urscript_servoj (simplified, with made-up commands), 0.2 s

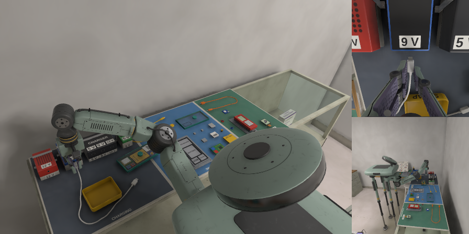R joints 8 114 -77 72 110 -109 71, 696 298 56, 0 0 -100, 0 -100 0, 12. Torso joints 615. Base. Camera -51 387 833, 64 -48 -61, -56 -83 7
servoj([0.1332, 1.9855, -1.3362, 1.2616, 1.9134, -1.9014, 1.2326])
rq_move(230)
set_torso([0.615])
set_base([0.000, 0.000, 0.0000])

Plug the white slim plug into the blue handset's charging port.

servoj([0.1319, 1.9819, -1.3389, 1.2598, 1.9095, -1.8994, 1.2282])
rq_move(255)
set_base([0.000, 0.000, 0.0001])
